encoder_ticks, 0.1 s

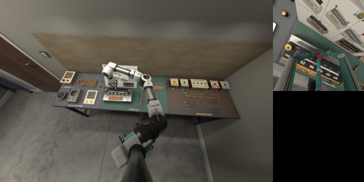R joints 78 30 -73 68 -105 98 -17, 631 -145 128, -2 -4 -100, -61 -79 5, 12, tips 0 -11 199, 11 7 199, -12 7 199. Torso joints 435. Base. Head -35 62. Camera 36 -44 1079, 38 -26 -89, -57 -82 0
2937,2385,1213,2819,849,3160,1857,12,0,-11,199,11,7,199,-12,7,199,435,0,0,2048,1653,2755

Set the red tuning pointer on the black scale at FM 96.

2937,2385,1213,2819,849,3160,1857,15,0,-13,199,12,8,199,-14,8,199,435,0,0,2048,1655,2755
